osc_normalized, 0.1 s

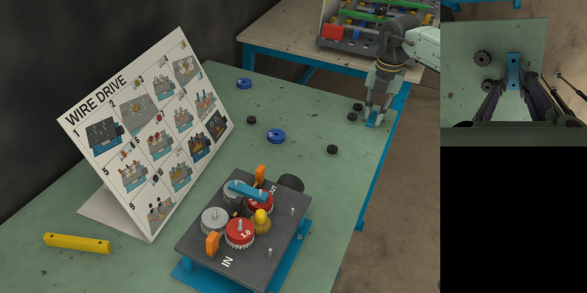R 462 -573 838, 0 -1 -100, -100 5 0, 19. Base. Camera 401 397 1467, 38 -66 -65, -87 -49 0

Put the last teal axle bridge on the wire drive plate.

[0.000, 0.000, 0.043, 0.001, 0.001, 0.014, 0.99, 0.000, 0.000, 0.000]
